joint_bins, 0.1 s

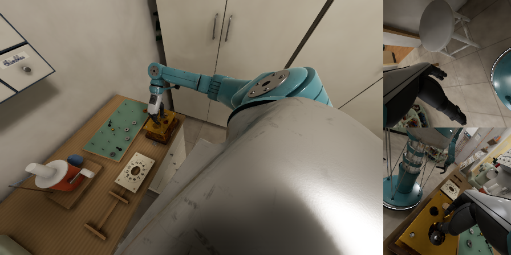R joints 45 43 -36 75 91 -93 -85, 454 -294 850, -5 0 -100, -20 98 1, 13, tips 14 27 125, 15 65 125, 7 45 62. L joints -17 37 -34 102 7 -83 80, 103 306 611, -64 -10 -77, -52 -69 51, 96, tips 15 12 123, 21 -106 124, 4 -106 125. Torso joints 319. Base. Camera 104 -59 1362, 31 -46 -83, -83 -56 0

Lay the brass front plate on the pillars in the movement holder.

128 128 128 128 128 128 128 0 129 129 128 128 129 129 128 128 128 128 128 128 128 128 128 128 255 128 128 128 128 128 128 128 128 128 128 128 128 128
